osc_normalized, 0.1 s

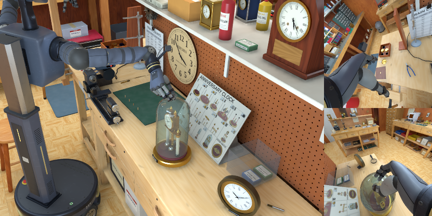R 59 -803 336, 18 -61 -77, -96 -26 -1, 20, tips 15 27 124, 23 65 125, 5 60 125, -10 43 56, -22 42 51. L 540 174 456, 0 0 -100, -100 0 0, 96, tips 15 12 123, 21 -106 124, 4 -106 125, -13 -107 122, -28 -104 102. Base. Camera -1114 -1381 1111, 74 40 -54, 48 -88 0

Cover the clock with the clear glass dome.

[0.000, -0.008, -0.009, 0.000, 0.000, 0.000, 0.89, 0.000, 0.000, 0.000, 0.000, 0.000, 0.000, 0.000, 0.000, 0.000, 0.000, 0.000, 0.000, 0.000, 0.000, 0.000, 0.000, 0.000, 0.000, 0.000, 0.000, 0.000, -1.00, 0.000, 0.000, 0.000, 0.000, 0.000, 0.000, 0.000, 0.000, 0.000, 0.000, 0.000, 0.000, 0.000, 0.000, 0.000, 0.000, 0.000, 0.000]
